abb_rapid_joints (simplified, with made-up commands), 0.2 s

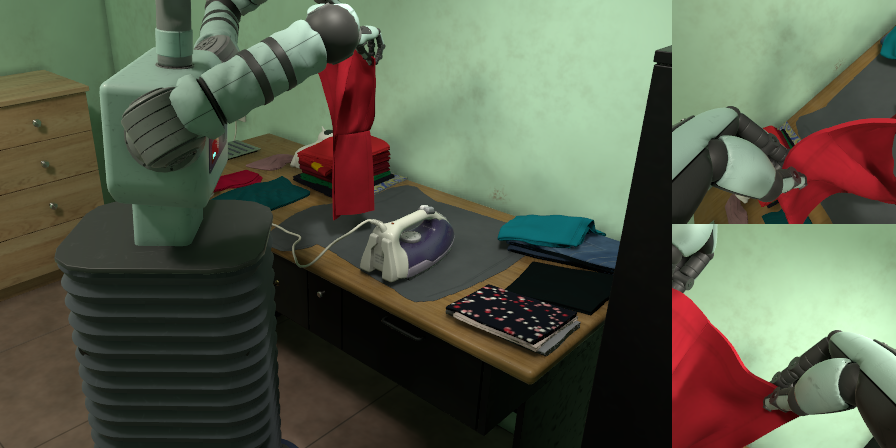R joints 124 7 -79 83 -148 58 -97, 384 327 478, 22 51 -84, 72 50 49, 0, tips 13 36 105, 19 44 106, 3 43 106. L joints 120 121 -83 124 143 -131 122, 308 437 487, -10 -19 -98, -64 -74 21, 0, tips 14 -32 105, 18 -42 105, 3 -41 107. Torso joints 293. Camera 331 -1213 788, -2 91 -42, 100 2 -1
T_ROB_R: MoveAbsJ [123.6,7.5,-78.8,82.9,-148.2,57.8,-97.1], v10, fine, tool0;
T_ROB_R: g_MoveTo 0.0;
T_ROB_R: Set_thumb [12.7,35.5,105.3];
T_ROB_R: Set_index [18.7,44.4,106.2];
T_ROB_R: Set_middle [3.1,42.6,105.5];
T_ROB_L: MoveAbsJ [119.9,120.6,-82.7,124.1,143.3,-130.9,122.5], v10, fine, tool0;
T_ROB_L: g_MoveTo 0.0;
T_ROB_L: Set_thumb [13.9,-32.5,104.6];
T_ROB_L: Set_index [18.0,-41.8,105.3];
T_ROB_L: Set_middle [2.9,-40.7,106.6];
Set_torso [292.9];

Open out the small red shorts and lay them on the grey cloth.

T_ROB_R: MoveAbsJ [123.6,7.7,-78.8,83.5,-148.5,58.0,-96.9], v20, fine, tool0;
T_ROB_R: Set_thumb [19.6,79.8,74.1];
T_ROB_R: Set_index [13.8,12.1,85.1];
T_ROB_R: Set_middle [4.4,28.2,96.2];
T_ROB_L: MoveAbsJ [120.0,120.9,-82.7,124.2,143.4,-130.6,122.1], v10, fine, tool0;
T_ROB_L: Set_thumb [19.7,-73.8,75.5];
T_ROB_L: Set_index [14.2,-13.0,86.9];
T_ROB_L: Set_middle [5.6,-22.6,94.5];
